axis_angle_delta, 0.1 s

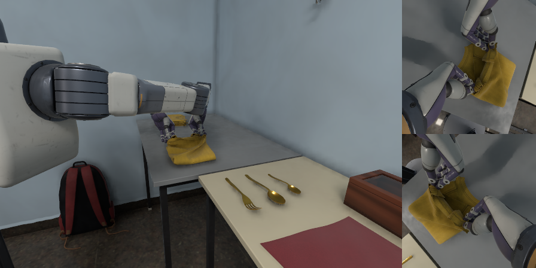R 601 -283 848, -60 -46 -66, 26 67 -70, 0, tips 15 36 125, 21 51 126, 2 51 126, -13 47 122, -28 49 109. L 518 -180 847, -60 -47 -65, -78 17 60, 0, tips 13 -40 125, 22 -51 126, 3 -50 125, -13 -47 121, -28 -49 109. Camera -252 -577 1142, 90 30 -31, 31 -95 0

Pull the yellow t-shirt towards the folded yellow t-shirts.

right position: 0.4 0.3 -0.6; rotation: -0.45 0.82 0.35 0.7; thumb: 0.4 3.3 -1.5; index: -0.2 -1.9 -0.9; middle: 0.2 -1.1 -0.6; ring: 0.0 0.1 0.0; little: 0.0 0.1 0.0
left position: 0.5 0.4 -0.6; rotation: -0.35 0.94 -0.01 0.9; thumb: 0.6 -3.3 -1.6; index: -0.3 2.0 -0.9; middle: 0.2 0.8 -0.5; ring: 0.0 0.0 0.0; little: 0.1 -0.1 0.0
